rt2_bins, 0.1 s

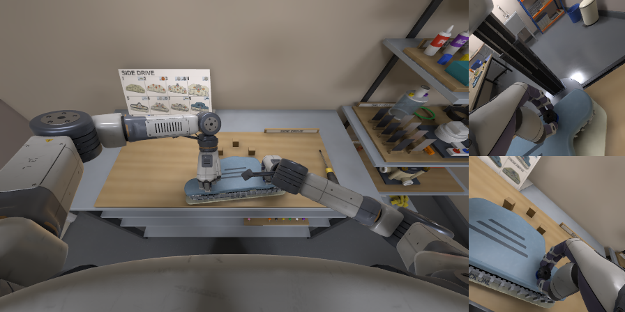R 433 -119 108, 0 0 -100, 100 0 0, 21, tips 15 28 124, 24 63 126, 6 64 126, -10 43 56, -22 42 51. L 409 99 107, 0 0 -100, 100 0 0, 21, tips 17 -28 124, 24 -64 126, 6 -63 126, -10 -43 56, -22 -42 51. Base. Head 0 54. Camera 124 1 674, 58 0 -81, 0 -100 0

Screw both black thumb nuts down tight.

0 128 128 129 129 129 142 190 128 126 128 128 129 128 128 129 128 128 128 128 128 128 128 128 128 128 128 128 142 191 128 130 128 128 127 128 128 127 128 128 128 128 128 128 128 128 128 128 128 128
